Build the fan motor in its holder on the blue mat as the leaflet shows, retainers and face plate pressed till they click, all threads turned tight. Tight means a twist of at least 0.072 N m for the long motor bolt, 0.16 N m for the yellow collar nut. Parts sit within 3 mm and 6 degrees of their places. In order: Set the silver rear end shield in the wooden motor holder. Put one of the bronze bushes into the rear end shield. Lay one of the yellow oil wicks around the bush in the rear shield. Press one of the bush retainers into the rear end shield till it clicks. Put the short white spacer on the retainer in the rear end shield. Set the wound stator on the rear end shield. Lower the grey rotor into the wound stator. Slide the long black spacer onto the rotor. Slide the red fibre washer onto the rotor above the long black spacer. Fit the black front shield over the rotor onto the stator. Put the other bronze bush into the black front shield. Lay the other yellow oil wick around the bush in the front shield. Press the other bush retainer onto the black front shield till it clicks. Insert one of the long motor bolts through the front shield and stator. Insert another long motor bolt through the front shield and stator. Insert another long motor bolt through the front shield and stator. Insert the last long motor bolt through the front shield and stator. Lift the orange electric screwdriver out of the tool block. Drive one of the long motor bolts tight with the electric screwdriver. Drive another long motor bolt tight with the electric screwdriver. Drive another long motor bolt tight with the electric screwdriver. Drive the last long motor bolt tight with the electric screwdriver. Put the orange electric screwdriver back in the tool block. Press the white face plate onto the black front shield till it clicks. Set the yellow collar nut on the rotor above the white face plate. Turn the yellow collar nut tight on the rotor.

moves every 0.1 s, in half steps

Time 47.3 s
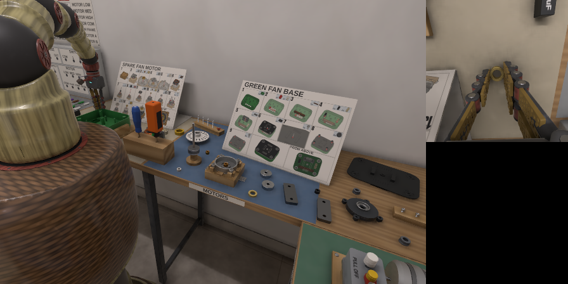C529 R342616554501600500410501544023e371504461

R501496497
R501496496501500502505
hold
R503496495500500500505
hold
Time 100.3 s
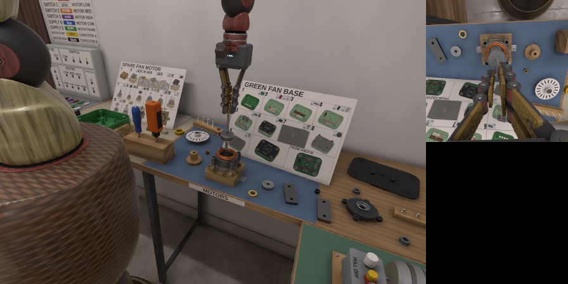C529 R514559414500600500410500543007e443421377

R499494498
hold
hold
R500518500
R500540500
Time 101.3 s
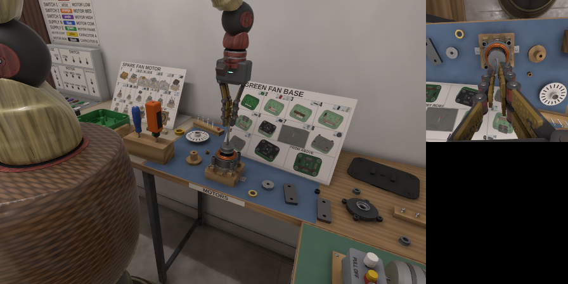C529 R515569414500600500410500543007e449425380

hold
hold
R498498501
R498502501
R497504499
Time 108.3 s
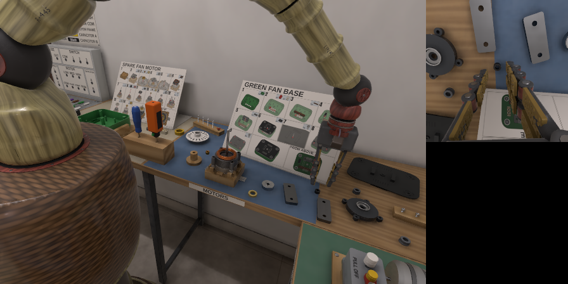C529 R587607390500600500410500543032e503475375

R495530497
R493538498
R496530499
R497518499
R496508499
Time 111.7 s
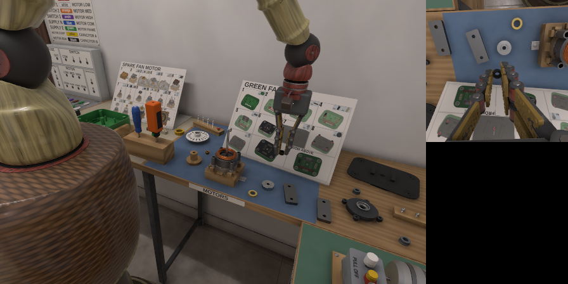C529 R553584400501600500410501543013e479445378

R402446530
R402448528
R402448528
R402448528
R404450527
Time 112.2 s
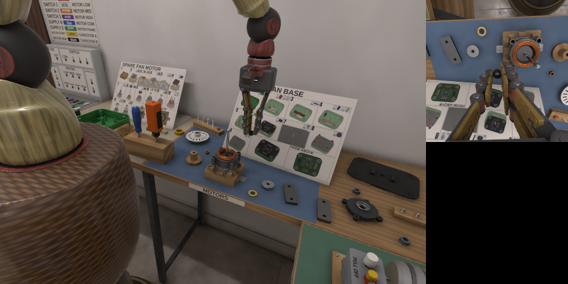C529 R529571407501600500410501543013e460430379

R413456524
R427462520
R444470516
R458476512
R477486506
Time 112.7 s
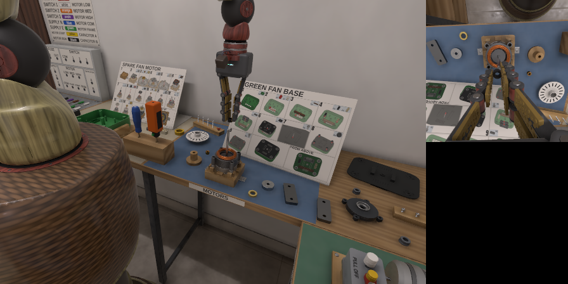C529 R514564412500600500410500543013e446423377

hold
hold
hold
R496496499
hold
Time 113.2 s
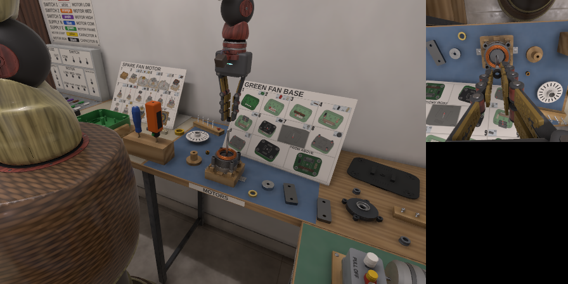C529 R514564412500600500410500543013e445423377

hold
R496496499
hold
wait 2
R497512499
R499526498
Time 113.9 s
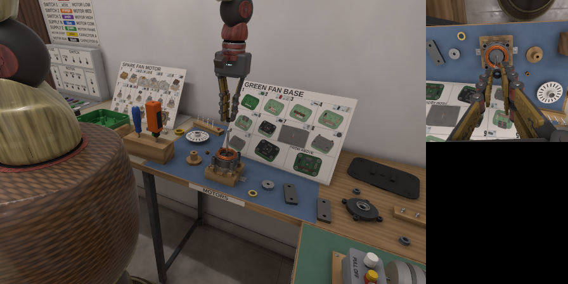C529 R514564412500600500410500543013e446423377

R499534498
R500528500
R497518499
R496510499
R495506497
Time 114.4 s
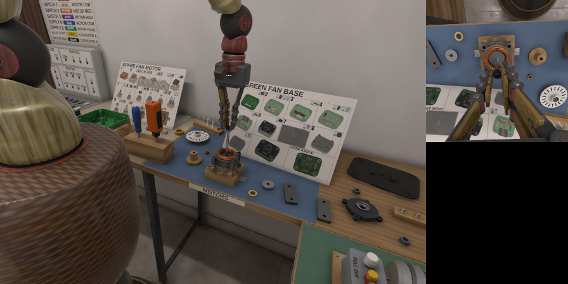C529 R514572412500600500410500543013e449426379

R497506499
R497504499
hold
hold
R497496499
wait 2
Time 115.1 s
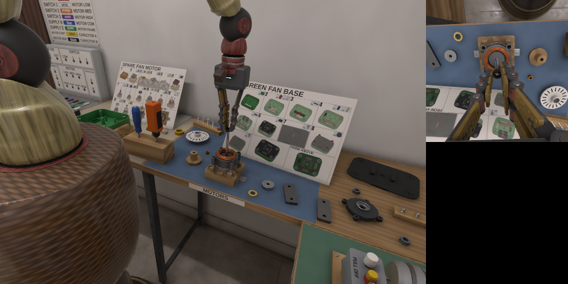C529 R514573412500600500410500543013e450426380

hold
R499498498
hold
R499496498
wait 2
R497498499
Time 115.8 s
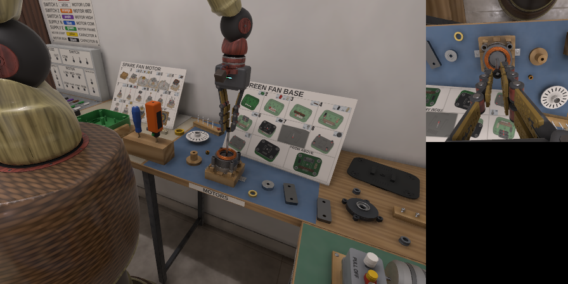C529 R514573412500600500410500543013e450426380

R497506499
R497518499
R497528499
R497534499
R497538499
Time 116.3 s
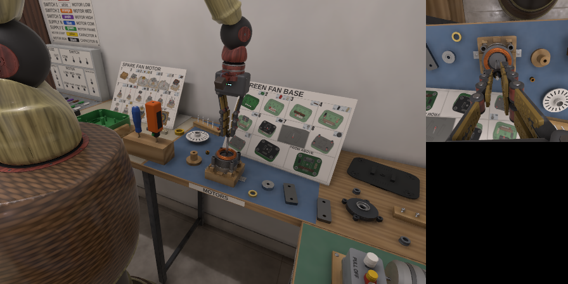C529 R514578412500600500410500543013e454429381

R495538497
R495536497
R497536499
R497536499
R497532499
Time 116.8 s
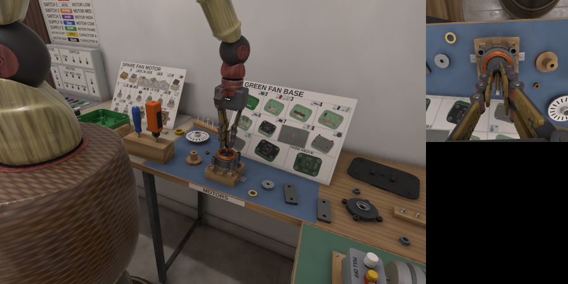C529 R514588412500600500410500543013e459434384

R497526499
R497516499
R497506499500500500510
hold
hold
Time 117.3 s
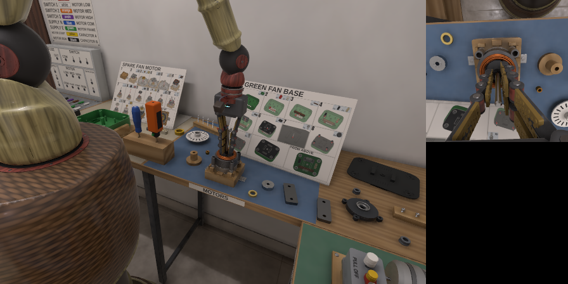C529 R514593412500600500410499543013e462437385

hold
hold
hold
hold
hold
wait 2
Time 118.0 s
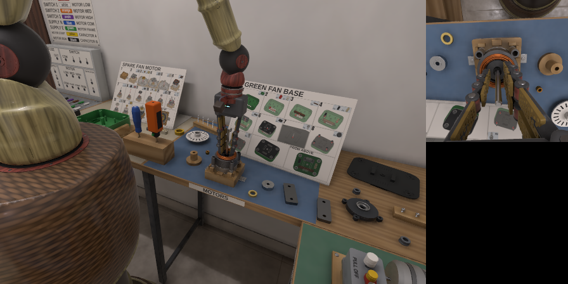C529 R514593412500600500410500543023e462437385

R497472499
R497444499
R497412499
R494398502500498500513
R494400519500492500500
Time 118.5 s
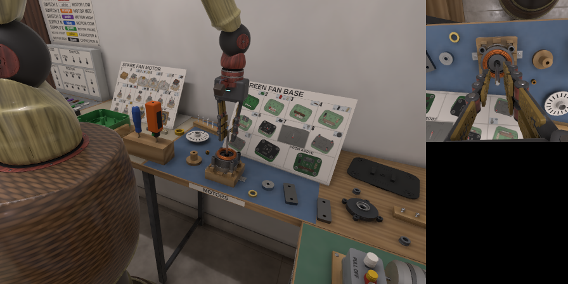C529 R514579412500600501410500543023e453429381

R489422544500482500500
R482466573498474501500
R477508596498468501500
R475536605501464502500
R477542604503464501500
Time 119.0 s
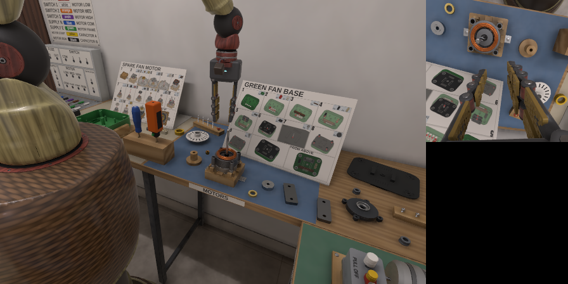C529 R510571428500600499403501525036e450428389

R480542601502464499500
R483542602502464499500
R488544605502464499500
R494546605503464501500
R501546605504464501500
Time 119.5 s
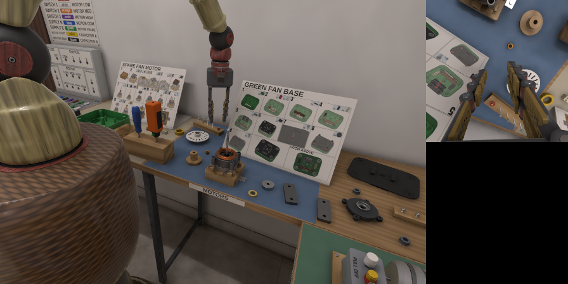C529 R507585457500600499400499490036e455439406

R504546604504464499500
R506546603504464499500
R508542601502466499500
R509538592502470499500
R508534577504474499500
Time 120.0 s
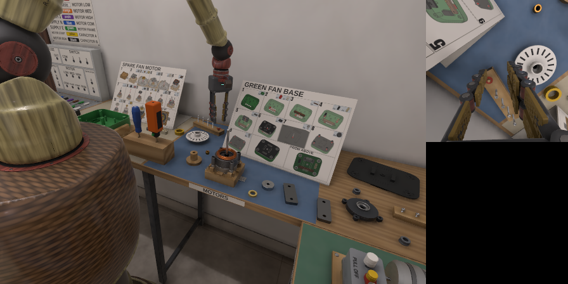C529 R509596483499600498408499461036e459455423

R507524561504478499500
R505516541504484499500
R503506522
hold
hold
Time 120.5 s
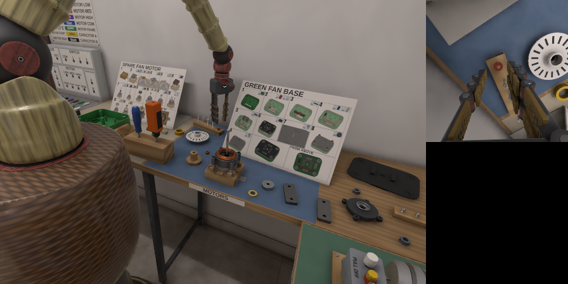C529 R510601493500600500413500451036e461462429

R497498497500500500500
R497498499
hold
R497508499
R494526496
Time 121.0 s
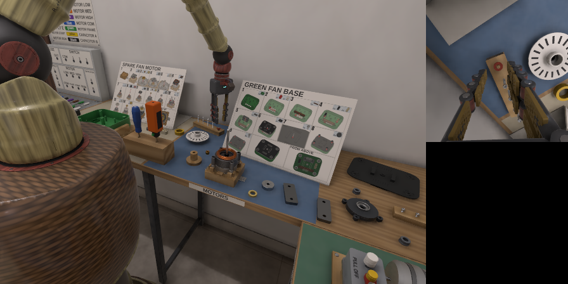C529 R510601493500600500413500451036e461462429

R494542496
R495542497
R498530501
R497516499
R499504498
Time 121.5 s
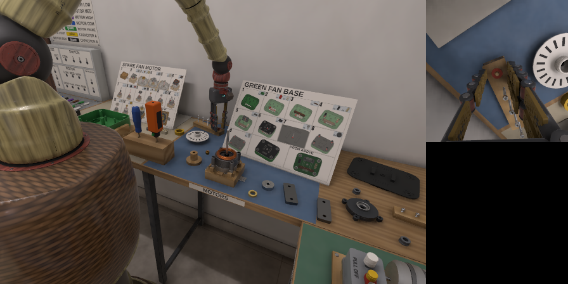C529 R509611493500600500413500451036e463468432

hold
hold
R497496499500500500476
hold
hold
hold
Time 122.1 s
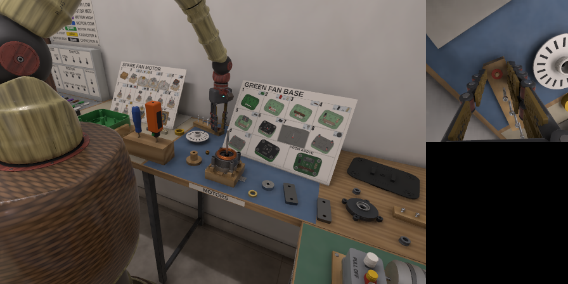C529 R510611492500600500413500451036e463468432

hold
hold
hold
hold
hold
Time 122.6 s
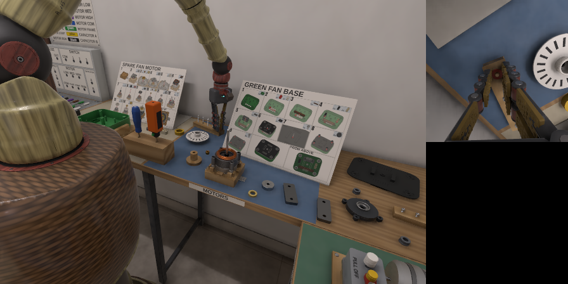C529 R510611492500600500413500451017e463468432

R497496499500500500492
hold
hold
hold
hold
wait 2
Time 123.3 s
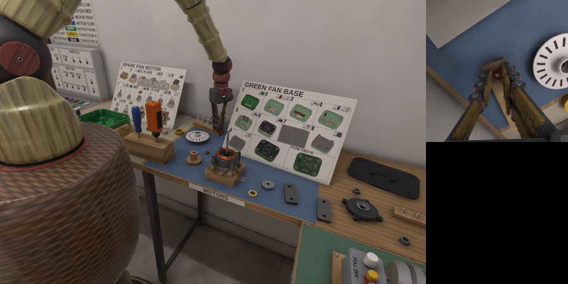C529 R509611492499600500413499451017e463468432

R497474497502504499500
R497448490502508499500
R500422473499518498500
R500416448498526501500
R501422426498530501500
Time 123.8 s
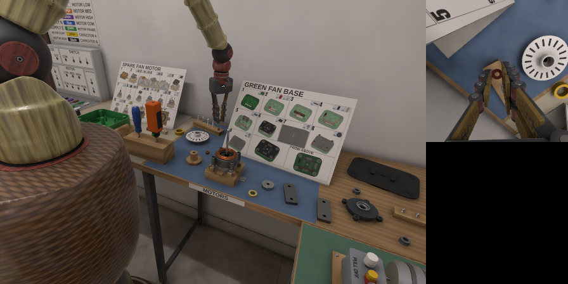C529 R510596486500600501407501464017e460458425

R502432411499532503500
R504444402498534501500
R505450399498534501500
R504456396498532501500
R503458394498532501500
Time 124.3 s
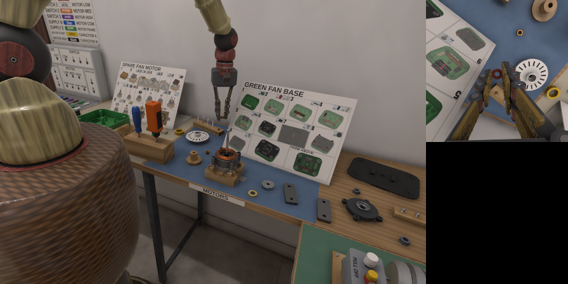C529 R511585463500600501401500489017e457442409

R502458392498534501500
R502458392498534501500
R503460394498534501500
R504460396496534501500
R504460396496532501500
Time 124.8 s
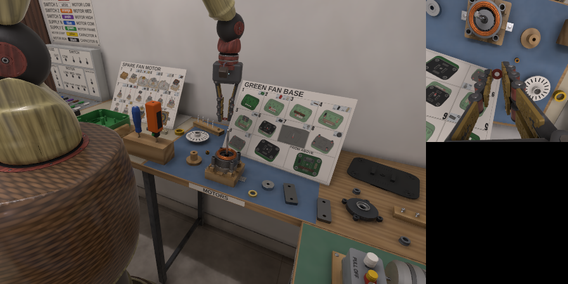C529 R512574434500600501402500521017e452431392

R504460398498532501500
R503462406498528501500
R501468420498524501500
R501474439498520501500
R501482458498514501500
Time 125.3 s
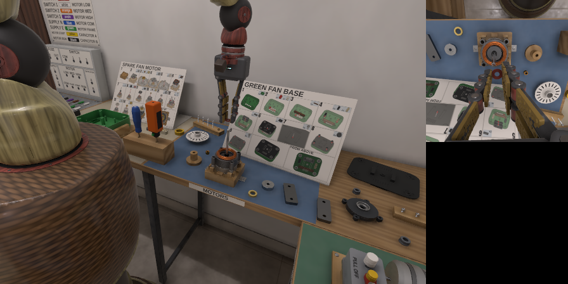C529 R514566414500600501409499542017e447424379

R501488477498508501500
hold
hold
hold
hold
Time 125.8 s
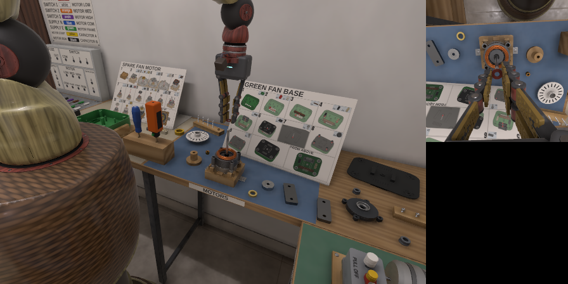C529 R514566412500600500410499543017e447424378

R497512499
R499528498
R498534501
R498526501499500498500
R496518499
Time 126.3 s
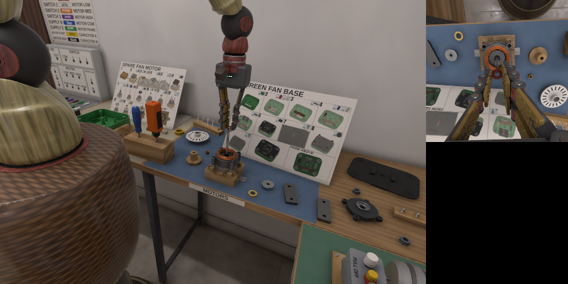C529 R514572413500600500410500543017e450426380

R495512497
R497508497
R499506498
hold
R497498499
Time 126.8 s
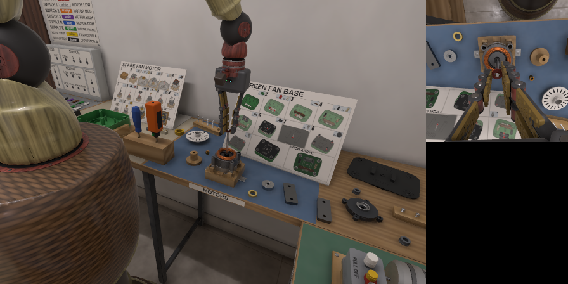C529 R514575412500600500410500543017e452427380

hold
hold
hold
R498512501
R498530501
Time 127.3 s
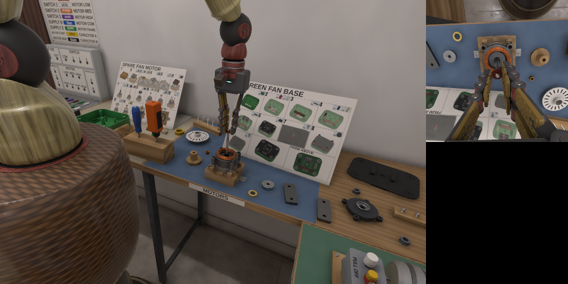C529 R514577412500600500410500543017e452428381

R497542499
R497542499
R497542497
R495540497
R497538497
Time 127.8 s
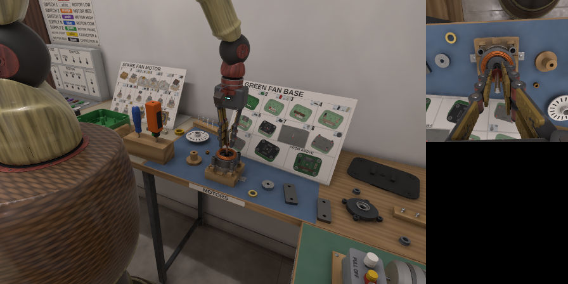C529 R514588412500600500410500543017e458434384

R497534499
R497524499
R498512501500500500510
R497502499
hold
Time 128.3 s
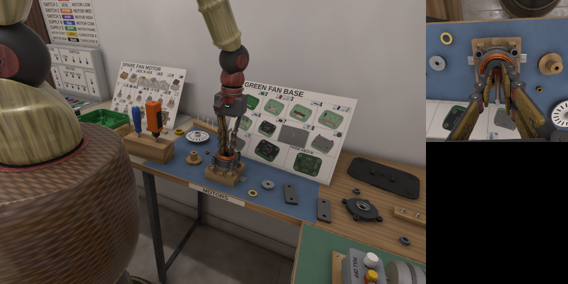C529 R514593412500600500410500543017e462437386

hold
hold
hold
hold
hold
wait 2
